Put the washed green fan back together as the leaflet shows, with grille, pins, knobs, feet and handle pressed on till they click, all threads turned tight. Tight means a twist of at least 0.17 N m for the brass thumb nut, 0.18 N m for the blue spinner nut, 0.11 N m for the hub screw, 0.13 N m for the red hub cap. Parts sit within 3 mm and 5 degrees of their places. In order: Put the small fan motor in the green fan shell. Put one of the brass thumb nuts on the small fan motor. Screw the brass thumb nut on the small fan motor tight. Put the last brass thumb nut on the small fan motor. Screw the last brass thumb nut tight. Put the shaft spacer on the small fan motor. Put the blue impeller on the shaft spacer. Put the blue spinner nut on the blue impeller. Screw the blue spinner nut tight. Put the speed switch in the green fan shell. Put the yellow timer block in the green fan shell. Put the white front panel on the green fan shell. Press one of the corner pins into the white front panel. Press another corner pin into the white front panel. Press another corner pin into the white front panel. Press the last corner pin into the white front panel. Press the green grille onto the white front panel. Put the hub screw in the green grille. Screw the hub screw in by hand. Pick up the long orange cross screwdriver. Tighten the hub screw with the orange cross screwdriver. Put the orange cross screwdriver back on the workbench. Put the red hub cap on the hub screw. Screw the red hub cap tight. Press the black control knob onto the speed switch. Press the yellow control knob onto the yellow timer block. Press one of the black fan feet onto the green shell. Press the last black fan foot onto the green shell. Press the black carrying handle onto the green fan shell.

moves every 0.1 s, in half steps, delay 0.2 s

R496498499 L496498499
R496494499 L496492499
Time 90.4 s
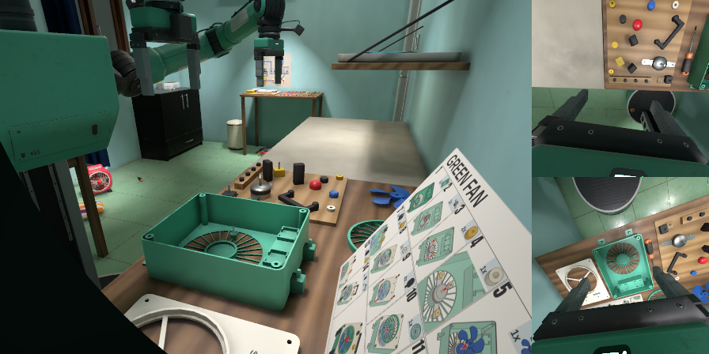C522 R456512391500600500547500589110e398472319 L501519491500600500454500411110e450483566

R498482499e502486501 L498480499e503482497
R498466499e504468501 L498466499e502464499
R496452499e502456501 L496452499e502452499
R496444499e501454502 L496444501e503450497
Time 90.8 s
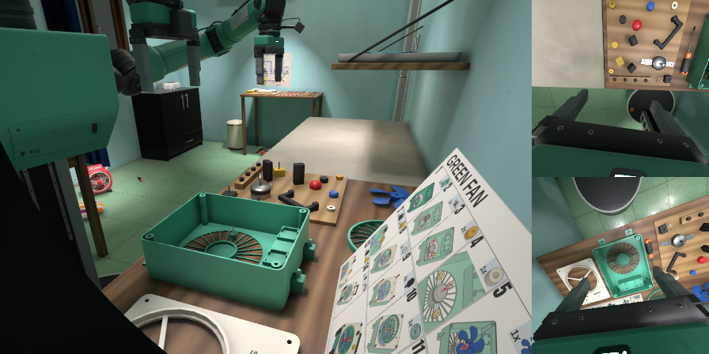C522 R456509391500600500547500589110e398469319 L502515491499600500454500411110e450479566

R496446499e501454502 L496444499e503450497
R496450499e501454502 L498448499e503450497
R496454499e501456502 L498452499e503452497
R498454499e501460502 L496454499e503454497
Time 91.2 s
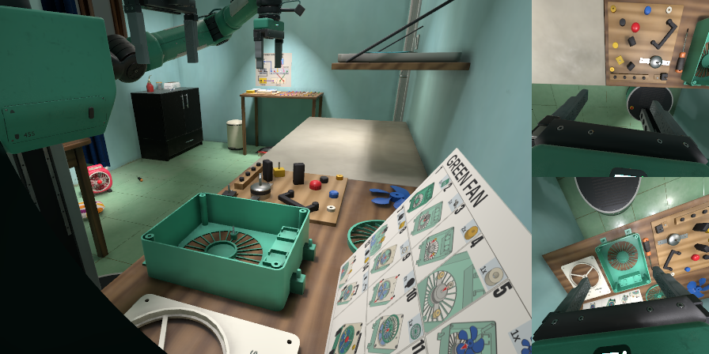C522 R456496391500600500547500589110e398458319 L502503491499600500454500411110e450469566

R498460499e504464501 L496458499e503458497
R496464499e502464501 L496462499e502458499
R496474499e502468499 L496472499e502464499
R496486499
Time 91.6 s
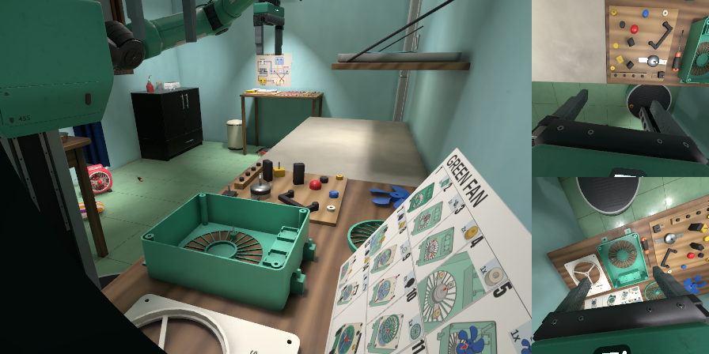C522 R456488391500600500547500589110e398450319 L502494491499600500454500411110e450460566

hold
hold
hold
hold
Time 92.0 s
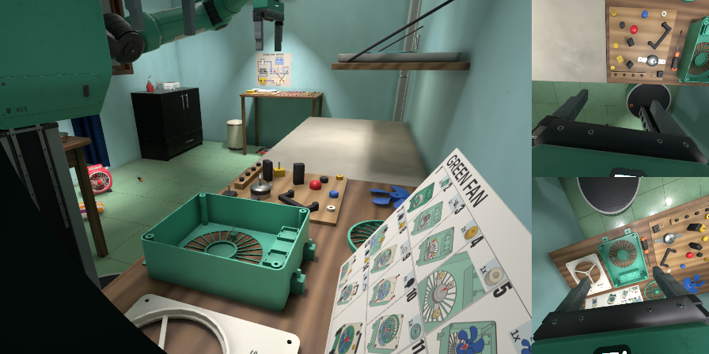C522 R456488391500600500547500589110e398447319 L502494491499600500454500411110e450458566

hold
R496500499
R498504501
R497508503502498501500
R496512507504496501500e511524499
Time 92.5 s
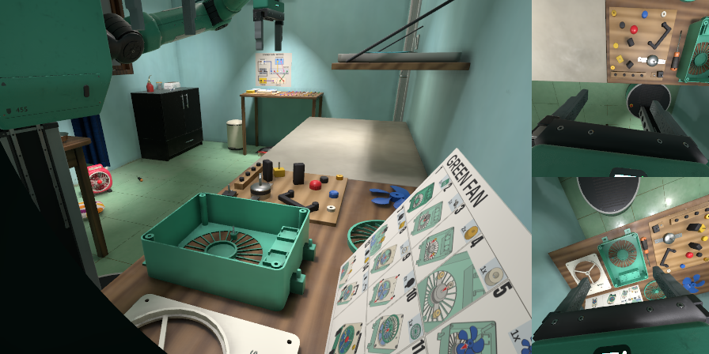C522 R456488391500600500547500589110e399448319 L501494491499600500454500411110e450458566

R495518509506494502500e515534498
R497524512506494502500e515536498
R496528514506494502500e515540498
R494532515508492502500e517548498
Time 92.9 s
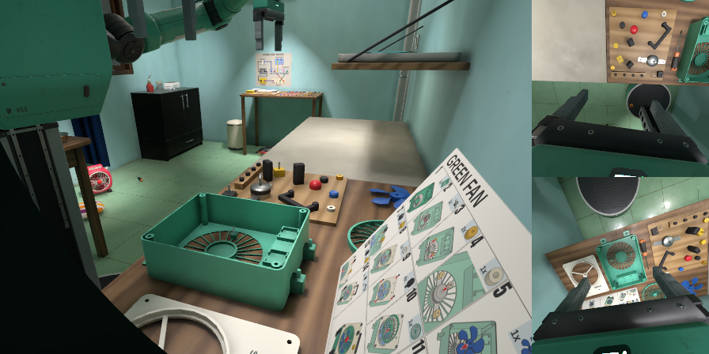C522 R456491393499600503544498590110e401453318 L501494491499600500454500411110e450458566

R493534517510492503500e517554498
R493538519510492501500e515558498
R492542523512490501500e516568500
R491544525514490502500e515574500
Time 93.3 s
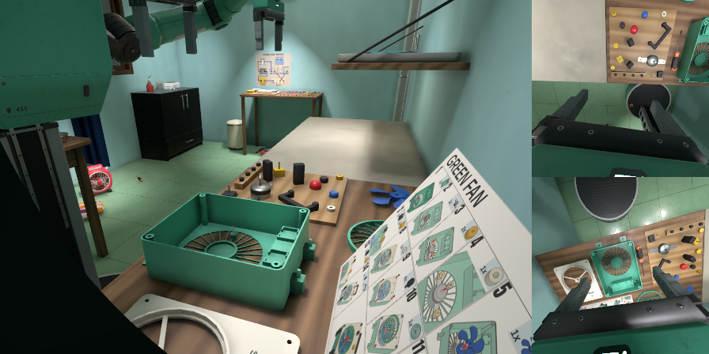C522 R455499396497600509539493592110e404464317 L501494491499600500454500411110e450458566

R489546526514490502500e514582502
R488546528516490502500e513588506
R486548529518490503500e507590506
R484550531518492501500e504592509
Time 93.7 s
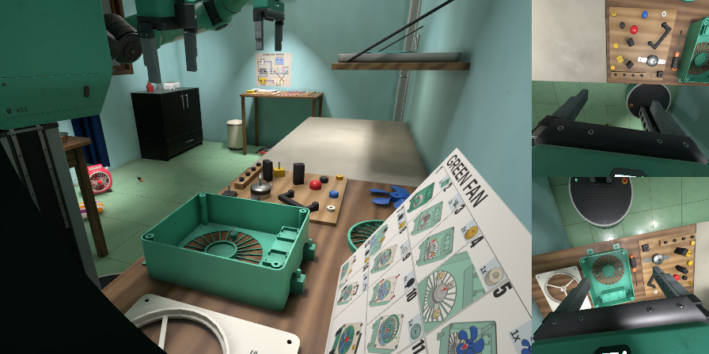C522 R454508402494598518532484593110e406481318 L502494491499600500454500411110e450458566

R483548533518494501500e501596513
R483548533520494501500e494606515
R481546532523494500500e487608517
R479546532523496500500e480608520
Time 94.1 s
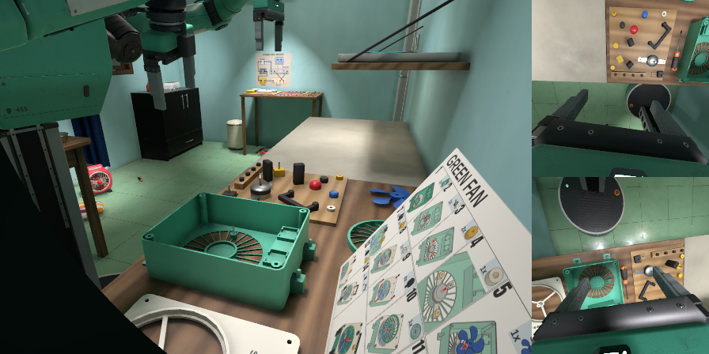C522 R451519409491595531527472592110e406502320 L501494491499600500454500411110e450458566

R477546531525498500500e475608524
R478544529525500500500e468608527
R478544527525502500500e461608531
R479542525523504500500e455606536
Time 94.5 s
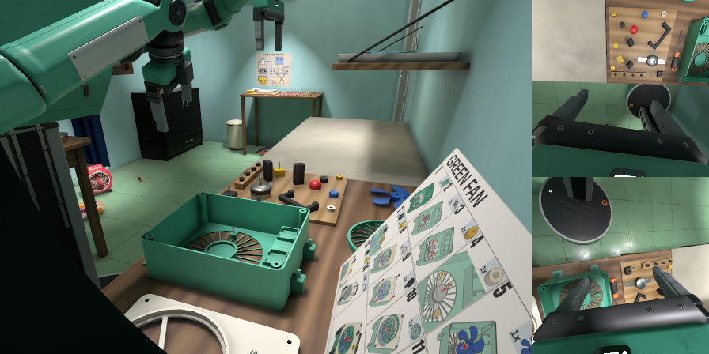C522 R448529416490588547525456586110e401525324 L501494491499600500454500411110e450458566

R477540523523504500500e450602540
R476540519523506500500e441600542
R477540517523510500500e434594545
R476542514522512502500e429590547
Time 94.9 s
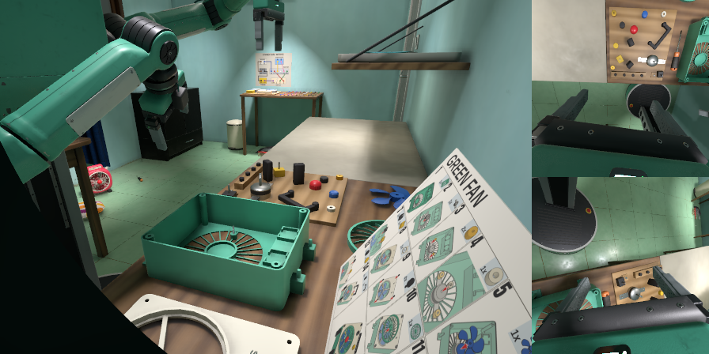C522 R444539421491578562527442577110e390547332 L501494491499600500454500411110e450458566

R475542510522514504500e425582550
R476542506520516503500e420576551
R474542503518516503500e418568553
R473544501515516504500e417562556
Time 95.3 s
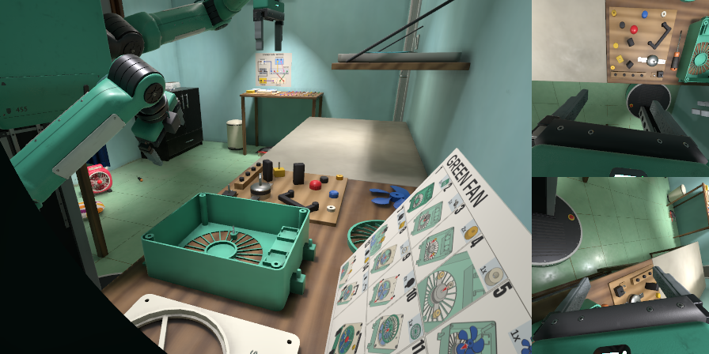C522 R439548423497567574535431563110e373565342 L501494491499600500454500411110e450458566

R471544499513518506500e415554556
R470546496513520506500e413546555
R469546494511520507500e413538555
R465546491509518506500e415530556
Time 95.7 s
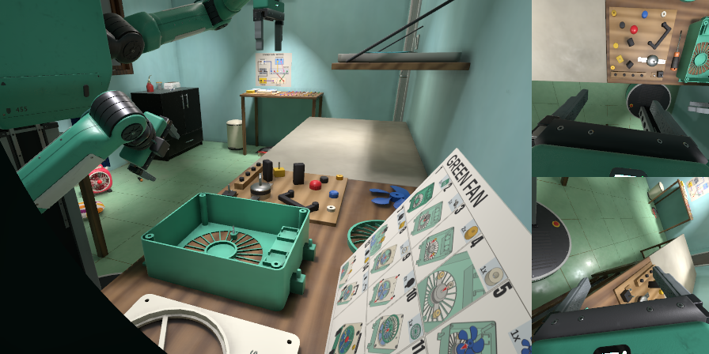C522 R434558423505558581545426550110e354577354 L501494491499600500454500411110e450458566

R463546490506518508500e415524554
R463546490506518508500e418518551
R462546488504518509500e421512549
R460544487504518509500e425508548
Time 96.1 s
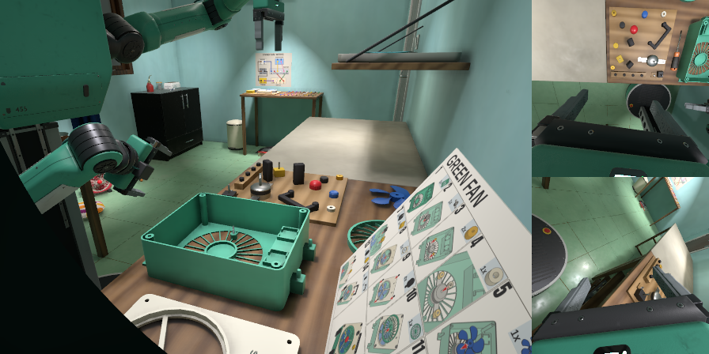C522 R427568422513553584555426538110e335582366 L501494491499600500454500411110e450458566

R459542489502516509500e428502545
R459540489501514511500e435498543
R459538489499514510500e440494540
R461534490499514510500e443494536
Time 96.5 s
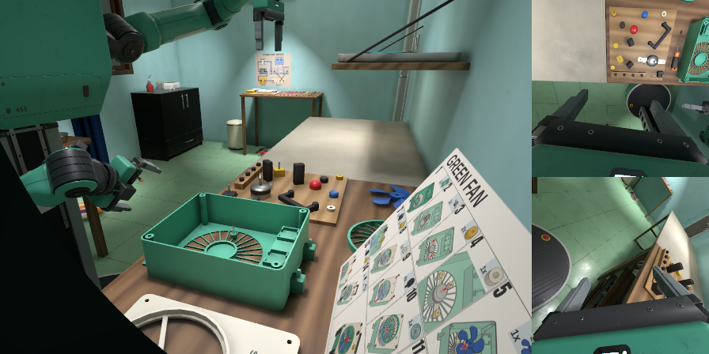C522 R419577419520552583564429529110e319583376 L501494491499600500454500411110e450458566

R463530490500512508500e448492532
R463528490498510508500e455492527
R465526491498508508500e460492525
R469522492498508506500e467490522
